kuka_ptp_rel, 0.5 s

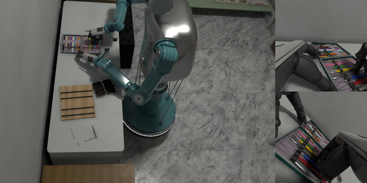R joints 49 47 -77 131 -5 -87 78, 456 -173 196, 27 -9 -96, 96 0 27, 0, tips 21 44 81, 17 48 125, 6 43 75. L joints 22 13 -40 103 26 -38 56, 482 -62 199, 1 -82 -57, -100 4 -8, 96, tips 15 12 123, 21 -106 124, 4 -106 125. Torso joints 256. Base. Camera 435 1192 1598, -15 -56 -82, -99 7 13

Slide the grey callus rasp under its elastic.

R: PTP_REL {A1 0.20, A2 1.31, A3 0.75, A4 1.56, A5 0.94, A6 -0.29, A7 -0.39}
